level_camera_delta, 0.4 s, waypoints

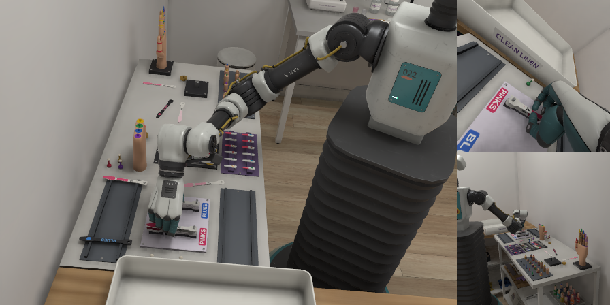R -47 826 711, 0 100 0, -4 0 -100, 0, tips 17 35 106, 19 55 108, 7 43 67, -10 42 60, -21 41 55. Base. Camera 854, 7 63 78, 99 -11 0

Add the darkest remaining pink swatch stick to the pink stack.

R500510500500500500500t500499500i500501500m500500500r500500500l500500500 B500500500
